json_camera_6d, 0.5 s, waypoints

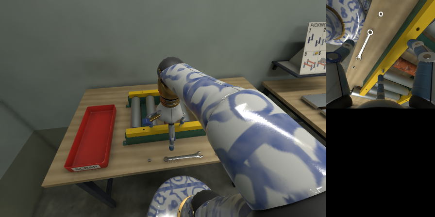R 20 86 515, -1 72 69, -14 -69 71, 131, tips 0 -73 147, 64 37 147, -64 37 147. Base. Camera 555, 0 -71 -70
{"arm": {"position": [0.020, 0.086, 0.515], "rotation": [-0.991, 0.088, -0.105, -0.136, -0.688, 0.712], "gripper": 0.131, "thumb": [0.000, -0.073, 0.147], "index": [0.064, 0.037, 0.147], "middle": [-0.064, 0.037, 0.147]}, "base": [0.000, 0.000, 0.000]}

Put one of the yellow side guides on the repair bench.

{"arm": {"position": [0.076, 0.057, 0.546], "rotation": [-0.991, 0.093, -0.098, -0.135, -0.690, 0.711], "gripper": 0.135, "thumb": [0.000, -0.076, 0.147], "index": [0.066, 0.037, 0.147], "middle": [-0.065, 0.037, 0.147]}, "base": [0.000, 0.000, 0.000]}
